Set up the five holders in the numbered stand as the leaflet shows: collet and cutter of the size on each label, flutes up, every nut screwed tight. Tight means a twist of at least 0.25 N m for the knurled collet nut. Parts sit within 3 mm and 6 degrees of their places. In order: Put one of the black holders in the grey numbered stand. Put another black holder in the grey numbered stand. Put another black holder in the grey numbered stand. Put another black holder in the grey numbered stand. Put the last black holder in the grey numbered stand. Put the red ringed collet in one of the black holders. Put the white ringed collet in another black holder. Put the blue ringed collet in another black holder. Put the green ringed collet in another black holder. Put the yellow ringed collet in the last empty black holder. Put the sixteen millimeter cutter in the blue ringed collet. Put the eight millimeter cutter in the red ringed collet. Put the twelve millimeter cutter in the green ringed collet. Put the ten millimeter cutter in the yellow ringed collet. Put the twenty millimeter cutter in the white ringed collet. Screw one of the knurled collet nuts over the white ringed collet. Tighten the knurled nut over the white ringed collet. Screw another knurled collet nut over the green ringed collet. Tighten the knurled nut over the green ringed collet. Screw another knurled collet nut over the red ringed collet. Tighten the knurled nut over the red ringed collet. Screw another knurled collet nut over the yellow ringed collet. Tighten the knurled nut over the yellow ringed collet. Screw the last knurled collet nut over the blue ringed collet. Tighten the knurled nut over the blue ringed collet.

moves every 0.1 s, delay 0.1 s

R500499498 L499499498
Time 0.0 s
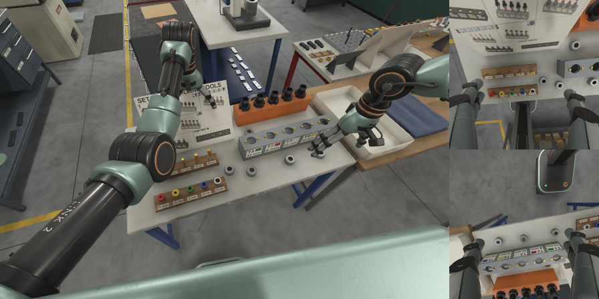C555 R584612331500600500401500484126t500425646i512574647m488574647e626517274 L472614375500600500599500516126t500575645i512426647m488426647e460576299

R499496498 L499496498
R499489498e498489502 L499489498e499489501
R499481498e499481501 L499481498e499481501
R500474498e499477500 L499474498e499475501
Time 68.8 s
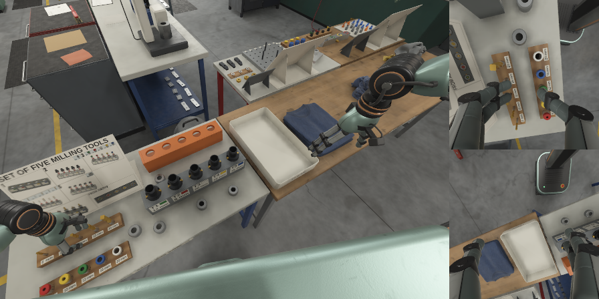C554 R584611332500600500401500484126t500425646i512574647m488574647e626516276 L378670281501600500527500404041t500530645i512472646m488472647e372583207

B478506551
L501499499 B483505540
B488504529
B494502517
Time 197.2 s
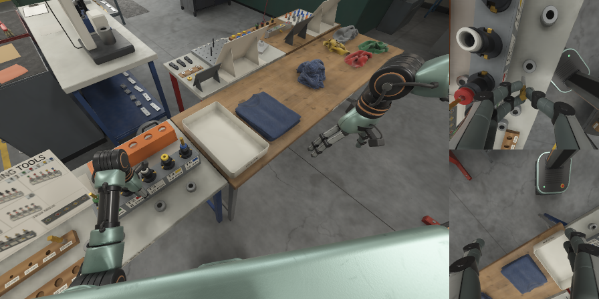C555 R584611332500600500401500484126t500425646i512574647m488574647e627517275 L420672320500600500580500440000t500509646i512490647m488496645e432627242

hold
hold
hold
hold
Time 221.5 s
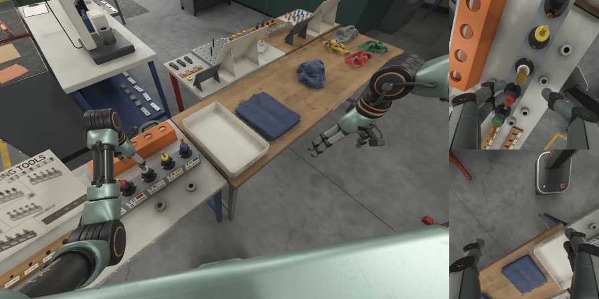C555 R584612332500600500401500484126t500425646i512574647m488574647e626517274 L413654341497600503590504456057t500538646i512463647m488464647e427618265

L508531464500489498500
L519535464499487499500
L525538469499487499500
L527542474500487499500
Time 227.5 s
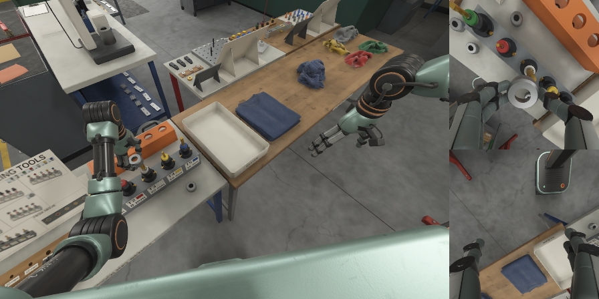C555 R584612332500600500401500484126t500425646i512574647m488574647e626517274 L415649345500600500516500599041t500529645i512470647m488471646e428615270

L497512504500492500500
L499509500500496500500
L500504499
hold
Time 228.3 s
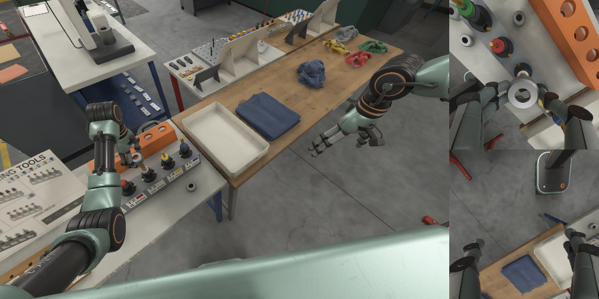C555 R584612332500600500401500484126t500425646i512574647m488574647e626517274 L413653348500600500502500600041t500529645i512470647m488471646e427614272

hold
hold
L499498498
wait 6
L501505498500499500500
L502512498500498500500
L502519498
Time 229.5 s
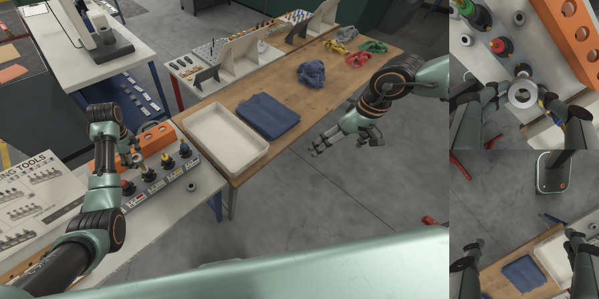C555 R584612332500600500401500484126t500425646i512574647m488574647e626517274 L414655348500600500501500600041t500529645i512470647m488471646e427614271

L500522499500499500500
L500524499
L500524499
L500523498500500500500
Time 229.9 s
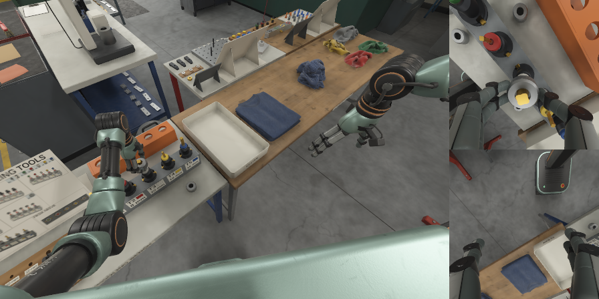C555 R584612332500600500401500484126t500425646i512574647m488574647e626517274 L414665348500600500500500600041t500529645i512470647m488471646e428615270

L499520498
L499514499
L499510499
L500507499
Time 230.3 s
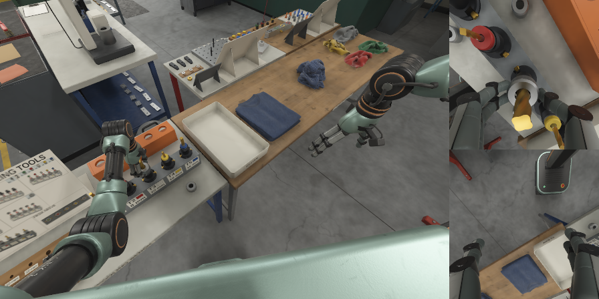C555 R584612332500600500401500484126t500425646i512574647m488574647e626517274 L414673348500600500500500600041t500529645i512470647m488471646e429615270

L500505498500503500500
L500502499500515500500
L500500498500531500500
L500500498500544500500
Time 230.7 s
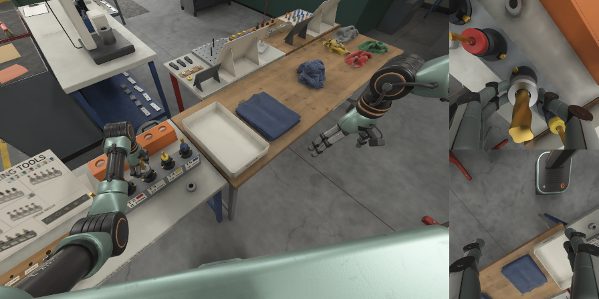C555 R584612332500600500401500484126t500425646i512574647m488574647e626517274 L414675348499600499521501598041t500529645i512470646m488471646e429615270

L500501498500553500500
L500501498500556499500
L500500498500557499500
L500500498500557500500
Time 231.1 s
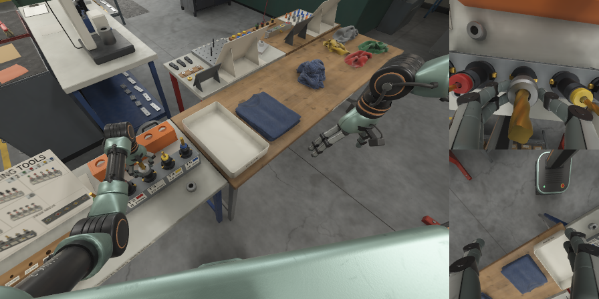C555 R584612332500600500401500484126t500425646i512574647m488574647e626517274 L414675348500600500578501562041t500529645i512470646m488471646e429616270

L500501498500557500500
L500501498500558499500
L500500498500558499500
L500500498500558500500
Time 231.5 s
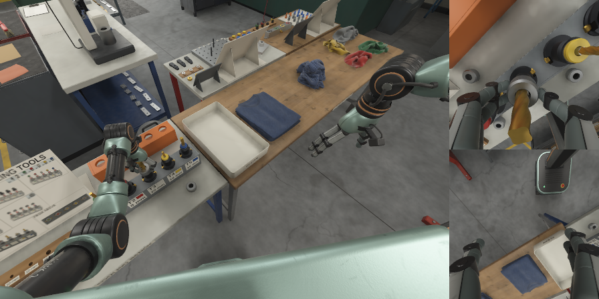C555 R584612332500600500401500484126t500425646i512574647m488574647e626517275 L414675348500600500599500485041t500529645i512470646m488471646e429616269

L500501498500557500500
L500501499500557500500
L500500499500558499500
L500500499500557499500
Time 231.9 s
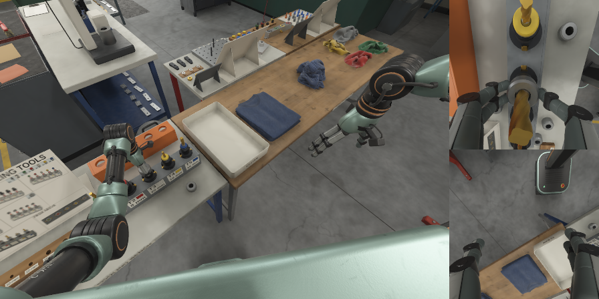C555 R584612332500600500401500484126t500425646i512574647m488574647e626517275 L414675347499600501556501417041t500529645i512470646m488471646e429616269

L500501499499558500500
L500500499500558500500
L500500499500557500500
L500501499500557500500
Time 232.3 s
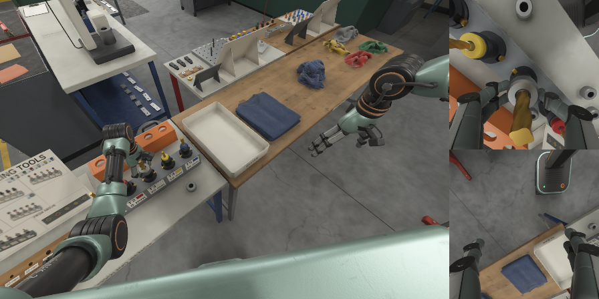C555 R584612332500600500401500484126t500425646i512574647m488574647e626517274 L414675347500600501468501405041t500529645i512471646m488471646e428616269

L500500499500558500500
L500500499499558500500
L501501499499557500500
L501501499500557500500
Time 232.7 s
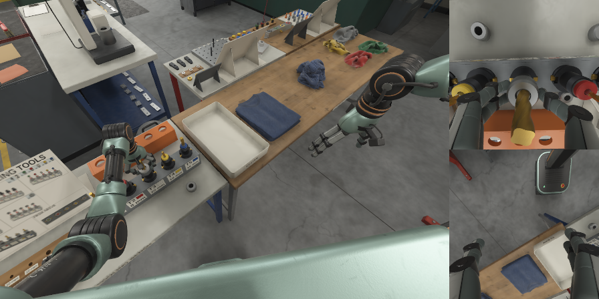C555 R584612332500600500401500484126t500425646i512574647m488574647e626517274 L413675348500600500413500451041t500529645i512471646m488471646e428616269

L501500499500557500500
L500500499500557500500
L501501499500558500500
L501500499500556500500
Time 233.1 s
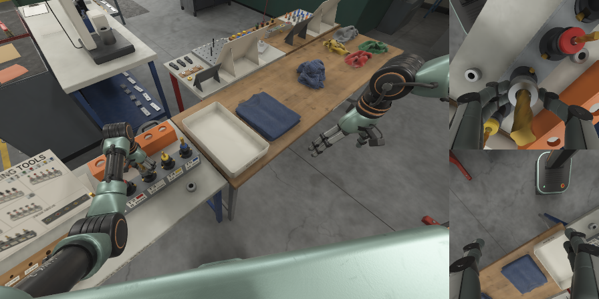C555 R584612332500600500401500484126t500425646i512574647m488574647e626517274 L413675348500600500405500530041t500529645i512471646m488471646e428616269

L501501499500556500500t500483495i500514496m500512497
L500501499500550500500t500494499i500505499m500504499
L500501499500541500500t500501500i500499500m500499500
L500501499500525500500t500502500i500498500m500498500
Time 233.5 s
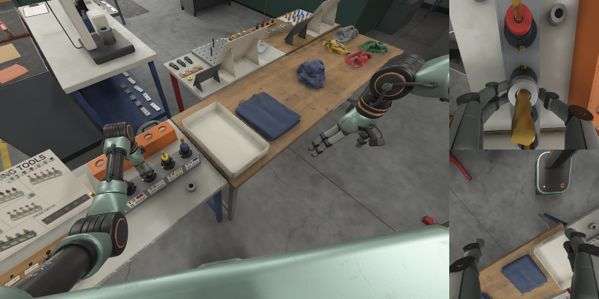C555 R584612332500600500401500484126t500425646i512574647m488574647e626517274 L414675348500600500457500590043t500530645i512470646m488470646e428615270

Lt500503500i500497500m500497500
Li500497500m500497500
Lt500502500
L499498498500497500500t500502500i500499500
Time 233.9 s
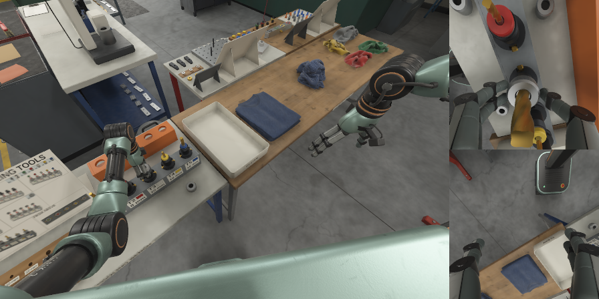C555 R584612332500600500401500484126t500425646i512574647m488574647e626517274 L414676348500600500464500593049t500533645i512467646m488468646e429615270

L499498498500485500500
L499499498500469500500
L499499499500455500500
L499499499500447500500
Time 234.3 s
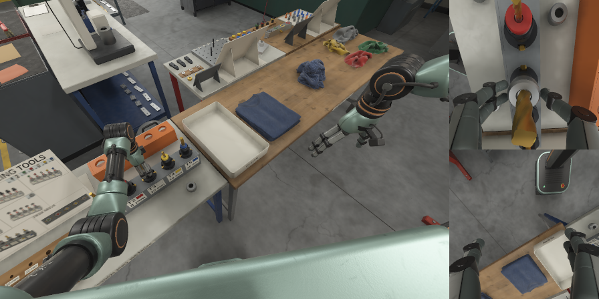C555 R584612332500600500401500484126t500425646i512574647m488574647e626517274 L414675348500600499438500578051t500535645i512466646m488467646e429615270

L499499498500444500500
L499499497500442500500m500499501
L499499498500443500500
L499499498501443500500
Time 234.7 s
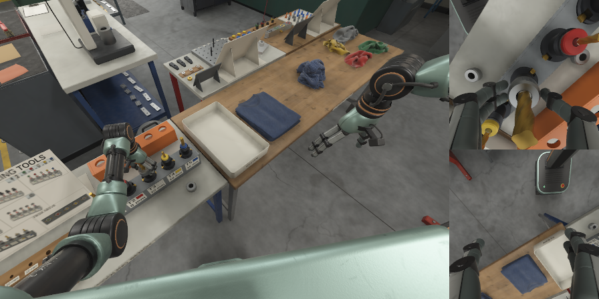C555 R584612332500600500401500484126t500425646i512574647m488574647e626517274 L414675347500600499401500510051t500535645i512466646m488466646e428616269

L499499498501442500500
L500500498500443500500
L500500498500443500500
L501499498500442500500
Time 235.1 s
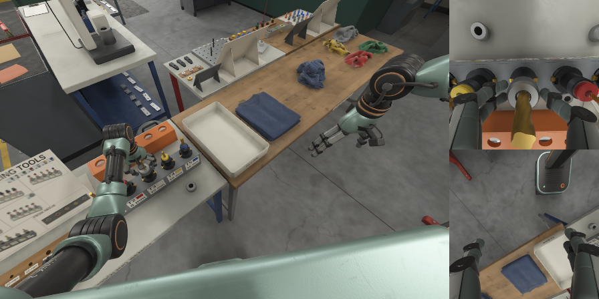C555 R584612332500600500401500484126t500425646i512574647m488574647e626517274 L414675347500600500432500426051t500535645i512466646m488466647e428616269

L500499498500442500500
L500499498500442500500
L500499499500443500500
L501499499501443500500
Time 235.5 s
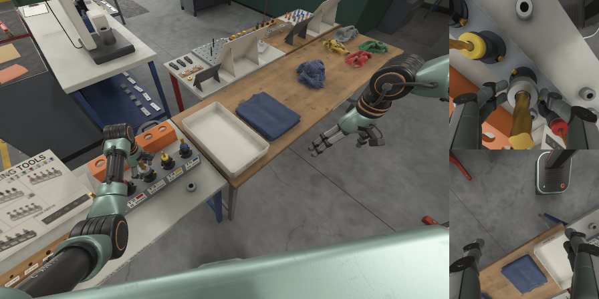C555 R584612332500600500401500484126t500425646i512574647m488574647e626517274 L414675347500600500498500400051t500535645i512466646m488466647e429616269

L500499499501443500500
L500500499500444500500
L500499499500443500500
L500499500500442500500
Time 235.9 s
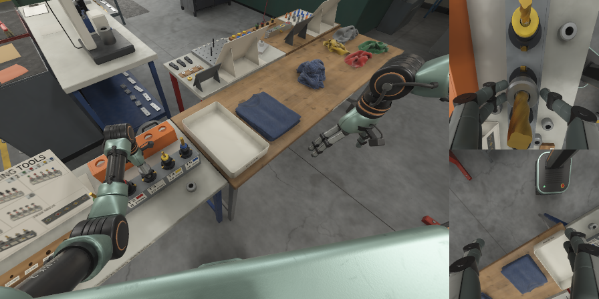C555 R584612332500600500401500484126t500425646i512574647m488574647e626517274 L414675347500600500572500431051t500535645i512466646m488466647e429616269

L500499500501443500500
L500499500501443500500
L499499499500442500500
L499499499500442500500
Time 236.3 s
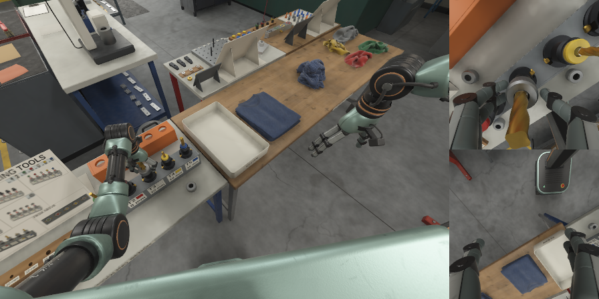C555 R584612332500600500401500484126t500425646i512574647m488574647e626517274 L414675348499600500599501517051t500535645i512466646m488466647e429616269

L499499499500444500500
L499499500501443500500
L498499500501442500500
L498499499500443500500t500496500i500504500m500505500
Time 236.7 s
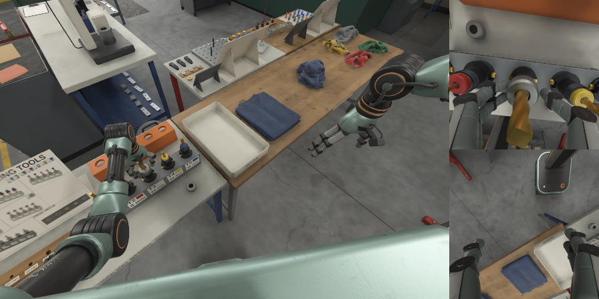C555 R584612332500600500401500484126t500425646i512574647m488574647e626517274 L414675348499600500555500584051t500535645i512466646m488466647e429616269

L499499499500450500500t500495500i500505500
L499499499500459500500m500505500
L500500499500476500500t500495500i500499500m500505500
L500499499500493500500t500493499i500505500m500506499
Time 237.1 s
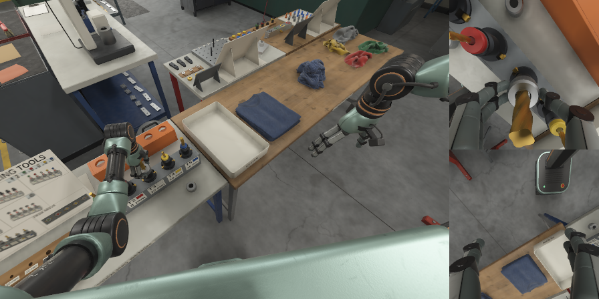C555 R584612332500600500401500484126t500425646i512574647m488574647e626517274 L414675348500600500503500600045t500531645i512469646m488469647e429616270

L500499499500514500500t500480494i500516497m500516496
L500500499500531500500t500469487i500526492m500525491
L501500499500545500500t500468486i500527491m500526491
L501499498500552499500
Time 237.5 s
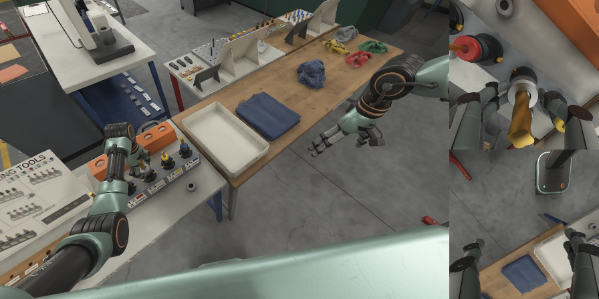C555 R584612332500600500401500484126t500425646i512574647m488574647e626517274 L414675348499600499529501596041t500528645i512470646m488471646e429615270

L500499498500557499500t500470488i500525492m500525492
L500499498500558499500t500471488
L500499498501558500500t500472489i500524493m500524493
L500499498501557500500
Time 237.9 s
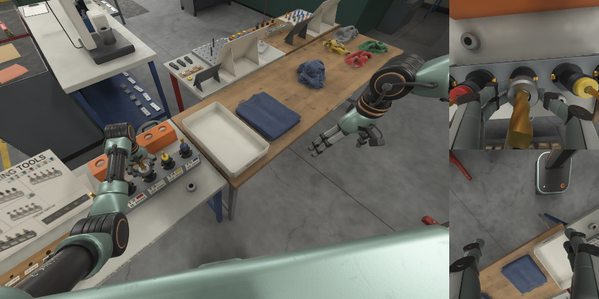C555 R584612332500600500401500484126t500425646i512574647m488574647e626517274 L414675348500600499589501545040t500528645i512470646m488471646e429616269

L500499498500557500500
L500499498500558500500
L500499498500557499500t500473490i500523493m500523493
L500499498500558499500
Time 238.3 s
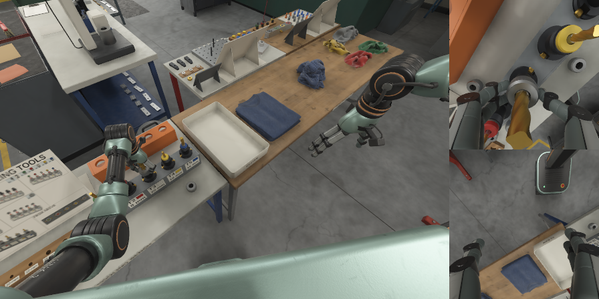C555 R584612332500600500401500484126t500425646i512574647m488574647e626517274 L414676347499600500590501456040t500528645i512470646m488471647e429616268

L500499499500558500500
L500499499500558500500
L500499499500557500500
L500499499499558500500
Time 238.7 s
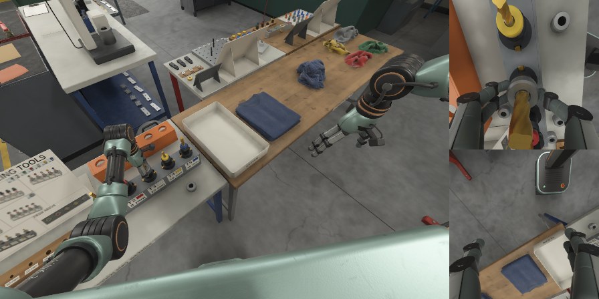C555 R584612332500600500401500484126t500425646i512574647m488574647e626517274 L414676347500600501538501407040t500528645i512470646m488471647e429616268

L500499499499557500500
L500499499499557499500
L500499499500558499500
L500499499500558500500
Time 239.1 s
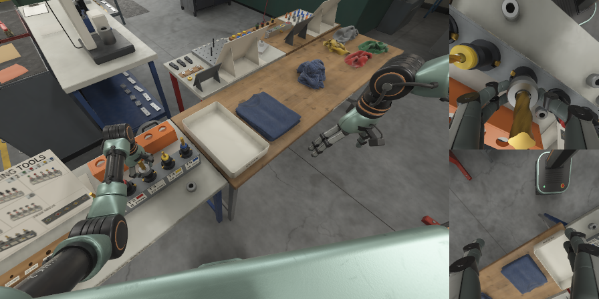C555 R584612332500600500401500484126t500425646i512574647m488574647e626517274 L414676347500600500458500409041t500528645i512471646m488471647e429616269

L501499499500557500500
L501499499500558500500
L501499499500557500500
L501499499500558500500
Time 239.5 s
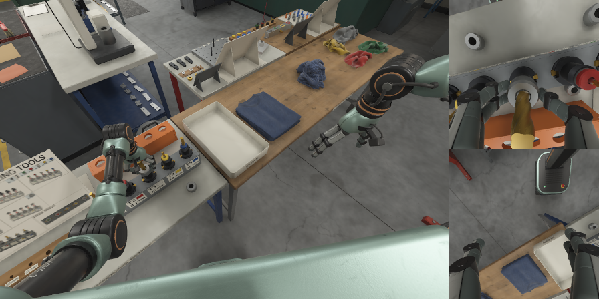C555 R584612332500600500401500484126t500425646i512574647m488574647e626517274 L414676347501600500405501469041t500529645i512471646m488471647e428616269

L501499499500558500500
L501499499500558500500
L501499499500558501500
L501499499500556501500t500479493i500517495m500517495
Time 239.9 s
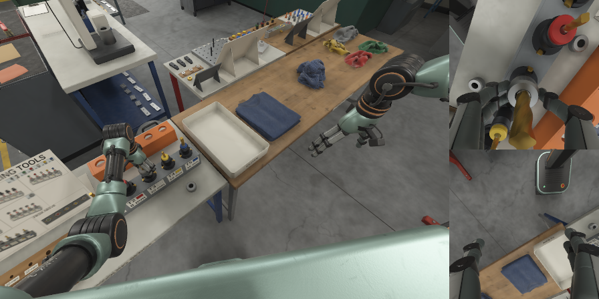C555 R584612332500600500401500484126t500425646i512574647m488574647e626517274 L414676348501600500413501549041t500529645i512471646m488471647e428616269

L501499499500550500500t500493498i500506499m500506499
L500499499500541500500t500501500i500499500m500499500
L500499499500524500500t500502500i500498500m500498500
Lt500502500i500497500m500497500
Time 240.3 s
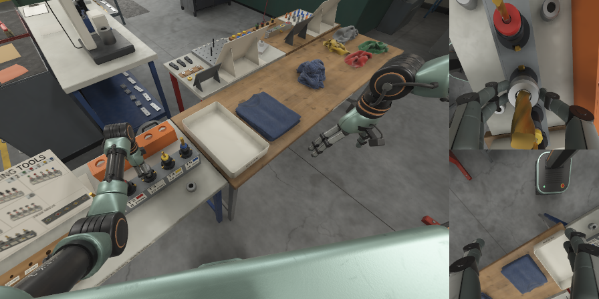C555 R584612332500600500401500484126t500425646i512574647m488574647e626517274 L414676348500600500463500593045t500531645i512469646m488470647e429615270

Lt500502500i500497500m500497500
Lt500502500m500497500
L499499498500497500500t500502500i500499500
L499499498500485500500
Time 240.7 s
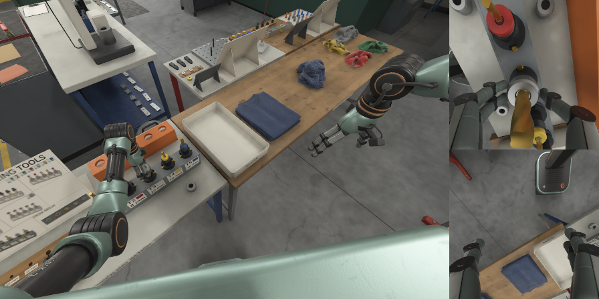C555 R584612332500600500401500484126t500425646i512574647m488574647e626517274 L414676348500600499463501593050t500533645i512466646m488467647e429615270

L499499498500469500500
L499499498500455500500t500501500
L498499498500446500500
L498500498500444500500
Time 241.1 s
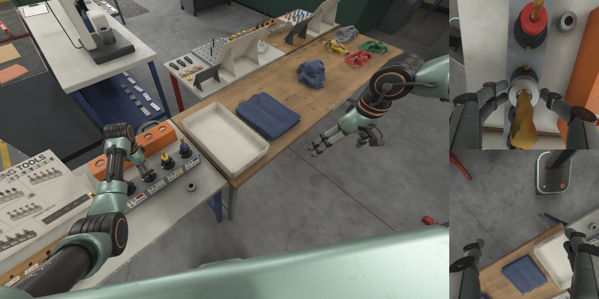C555 R584612332500600500401500484126t500425646i512574647m488574647e626517274 L414676348500600499418501557051t500534645i512466646m488466647e428615270

L499500498500443500500
L500499498500442500500
L500499498500443500500
L500499498500444500500
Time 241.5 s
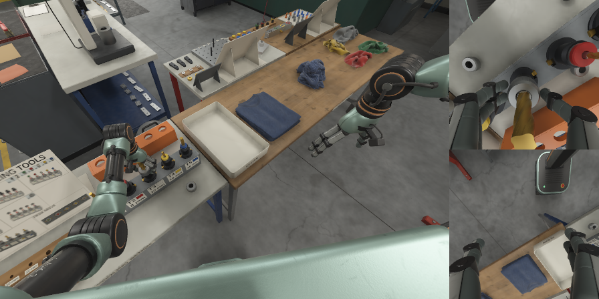C555 R584612332500600500401500484126t500425646i512574647m488574647e626517274 L414676347500600500402500480051t500535645i512466646m488466647e428616269

L500499498500442500500
L500499498500443500500
L500499498500443500500
L500499498500443500500
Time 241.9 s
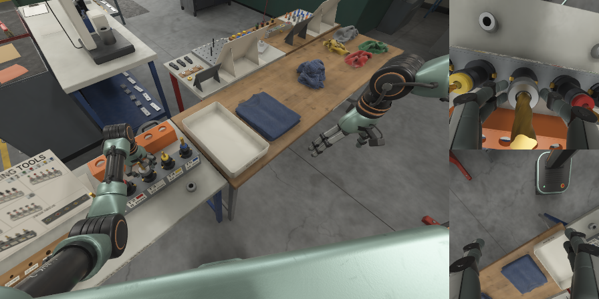C555 R584612332500600500401500484126t500425646i512574647m488574647e626517274 L414676347500600500440500420051t500535645i512466646m488466647e428616269

L500499498500442500500
L500499499500442500500
L501499499501443500500
L501499499501442500500
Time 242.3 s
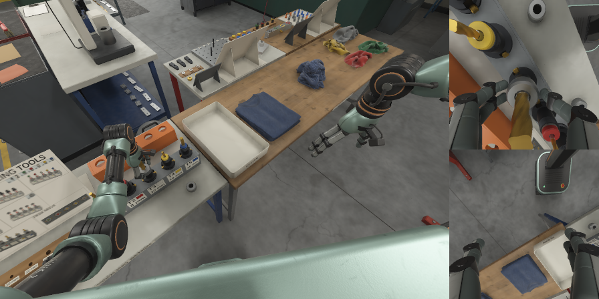C555 R584612332500600500401500484126t500425646i512574647m488574647e626517274 L414676347500600500518500402051t500535645i512466646m488466647e429616269

L500500499500442500500
L500499500500444500500
L500499500500442500500
L500499499500442500500
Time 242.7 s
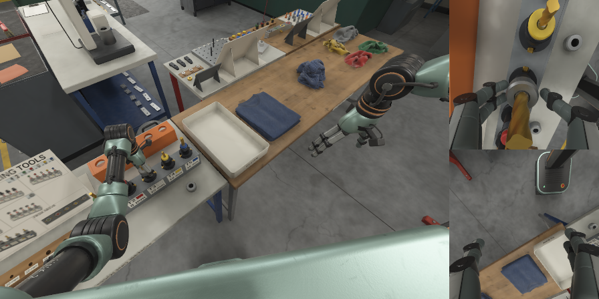C555 R584612332500600500401500484126t500425646i512574647m488574647e626517274 L415676347500600500590500456051t500535645i512466646m488466647e429616269

L499499499500442500500
L499499499500442500500
L499499500500443500500
L499499500500442500500
